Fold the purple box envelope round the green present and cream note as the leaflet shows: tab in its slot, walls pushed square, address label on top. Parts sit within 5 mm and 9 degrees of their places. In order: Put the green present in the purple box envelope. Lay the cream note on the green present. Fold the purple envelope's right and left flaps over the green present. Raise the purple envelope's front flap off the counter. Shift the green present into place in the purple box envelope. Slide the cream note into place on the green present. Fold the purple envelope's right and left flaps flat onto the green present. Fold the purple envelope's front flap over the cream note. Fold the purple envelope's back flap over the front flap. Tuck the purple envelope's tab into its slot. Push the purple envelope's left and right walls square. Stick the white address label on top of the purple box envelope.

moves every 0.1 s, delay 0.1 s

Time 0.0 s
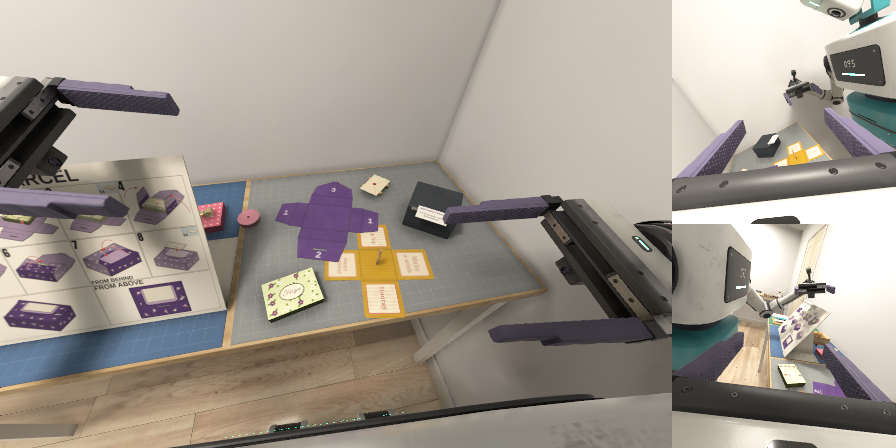C548 R533554285400507497497491599128e602599231 L448531306600507496494528404128e378576253

hold
R500497500 L500497500
R500490500e500491500 L500490500e500491500
R500483500e500482499 L500482500e500482500
R500478499e501478500 L500478500e500478500
R500477500e501479502 L500477500e500478501
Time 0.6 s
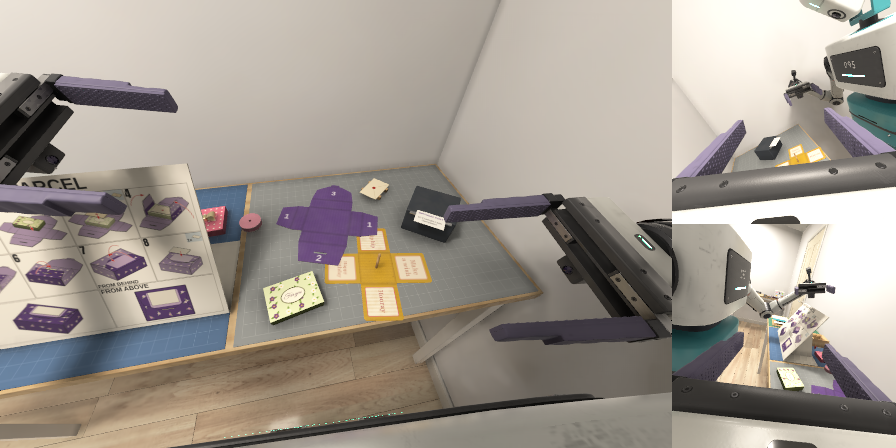C548 R533553285400507497497490599128e603600231 L448530306600507496494528404128e378577253

R500479500e500480501 L500479500e500479500
R500485500e498482497 L500485500e500483497
R500493500e497490497 Le501491497
hold
hold
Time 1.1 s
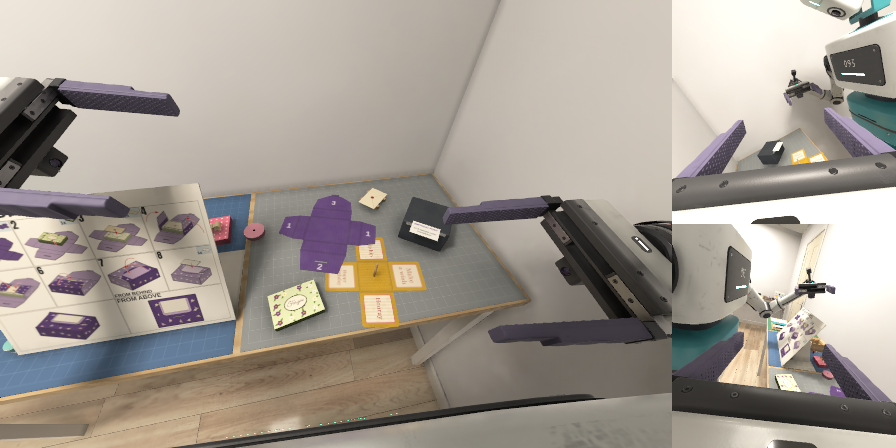C548 R533554285400507497496491599128e602599231 L448531306600507496494528404128e378576253

hold
hold
hold
Le489489492
Le479478485
Le478474483
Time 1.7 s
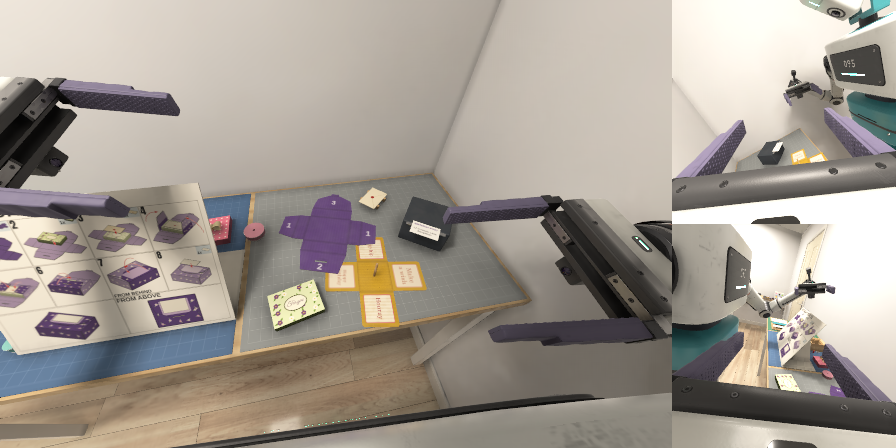C548 R533554285400507497497491599128e602599231 L448531306600507496494528404128e376574251

Le481473484
Le483472485
Le486473488
Le488474489
Le490475490
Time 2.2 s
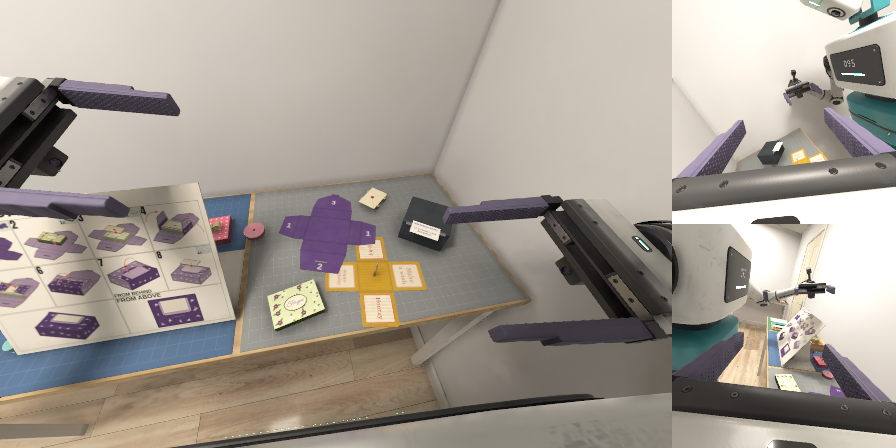C548 R533554285400507497497491599128e602599231 L448531306600507496494528404128e366559243

Le493478493
Le494479493
Le495481494
Le496482495
Le497483496
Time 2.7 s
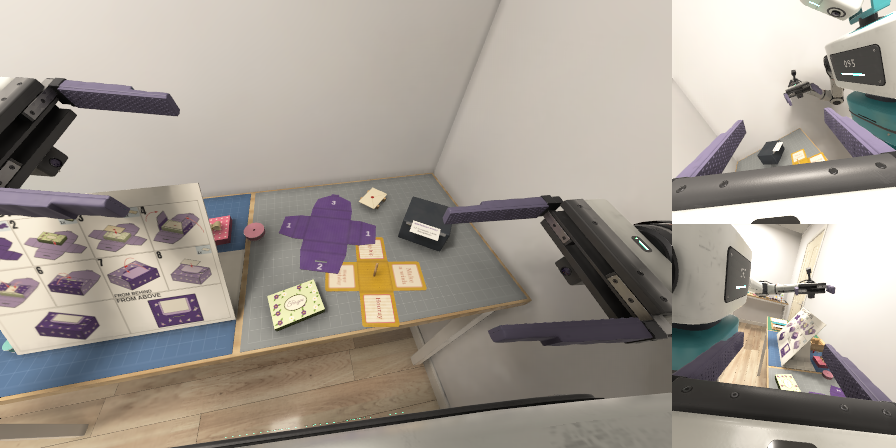C548 R533554285400507497497491599128e602599231 L448531306600507496494528404128e362547239

Le498486497
Le498487497
Le498487497
Le499489499
Re500499499 Le500489499
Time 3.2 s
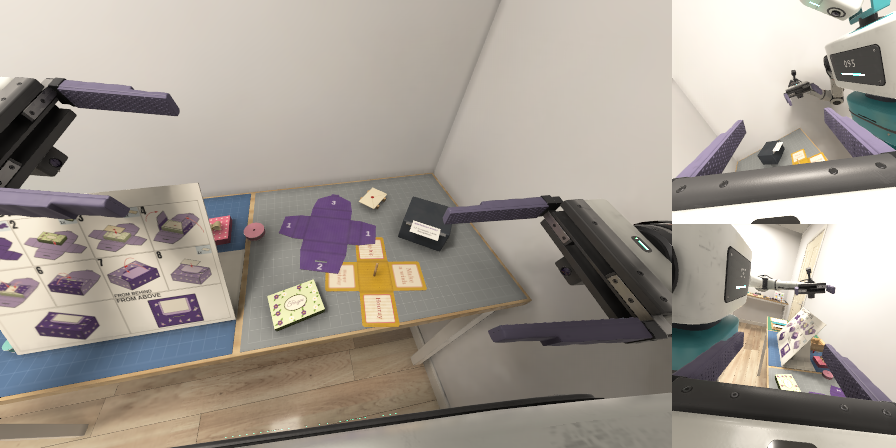C548 R533554285400507497497491600128e602599231 L447531306600507496494528404128e361539238

Re501500499 Le500488499
Re502500500 Le500488499
Le501488499
L500500500
hold
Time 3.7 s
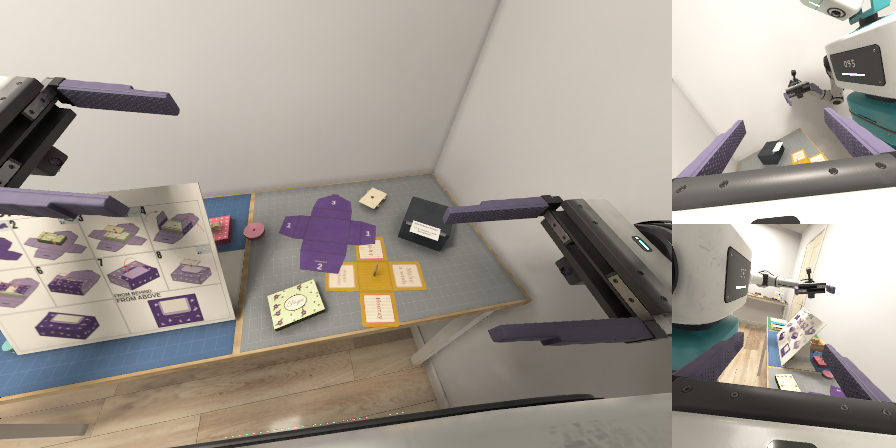C548 R533554285400507497497491600128e602598231 L447531306600507496494528404128e361532237

hold
B499500503
B496500511
B491500523
B486500536
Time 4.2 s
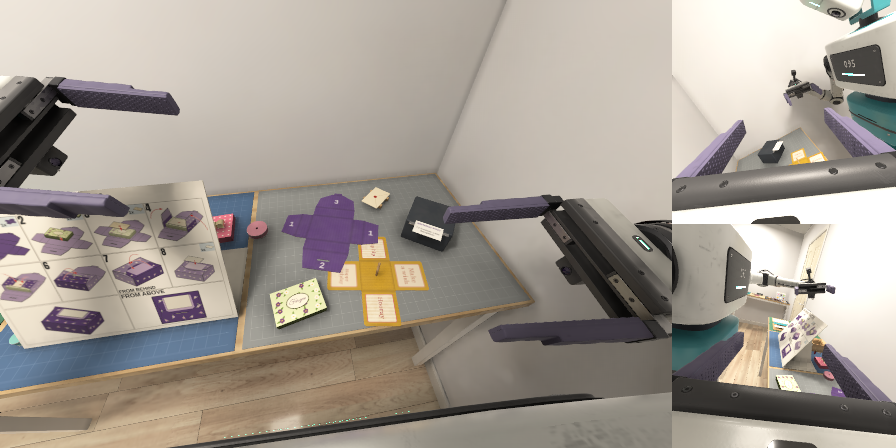C548 R533554285400507497497491600128e603598230 L448531306600507496494528404128e361532238

R499500499 B482499547
L499500499 B478499556
L499500499 B475498563
B473498569
B472498573
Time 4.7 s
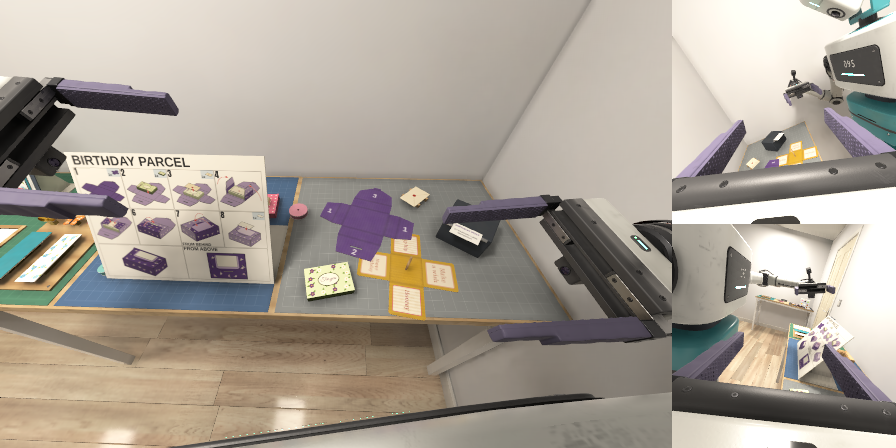C548 R533554285400507497496491599128e603598231 L447531306600507496494528404128e361532236

R500500500500500500500 B471498575
B471498575
B472498572
B474498567
B477499561
